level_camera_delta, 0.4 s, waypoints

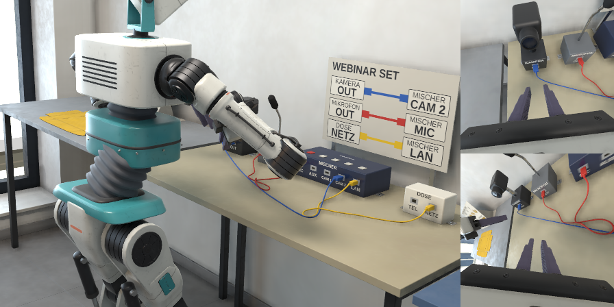R 0 506 1911, -6 66 75, 40 71 -58, 20. L -61 506 2181, 40 84 36, 66 0 -75, 34. Base. Camera 641, 1 27 96, 100 -4 0

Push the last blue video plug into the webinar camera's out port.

done
